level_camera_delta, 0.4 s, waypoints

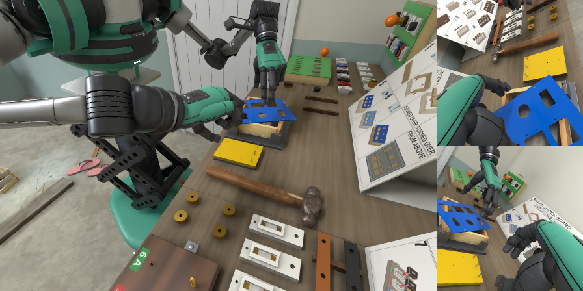R 7 234 351, 39 87 31, 69 -50 52, 34, tips 15 23 124, 24 71 126, 6 71 125, -10 41 66, -21 39 59. L 124 265 586, 0 100 0, -10 0 99, 96, tips 16 12 123, 24 -106 124, 7 -106 126, -10 -40 66, -21 -39 59. Base. Camera 1185, -1 62 78, 100 2 0

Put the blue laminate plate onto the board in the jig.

R500500500t500499500m500500499l500500500 L500500500500500500483t500500500i494500500m498554473l500500500 B500500500
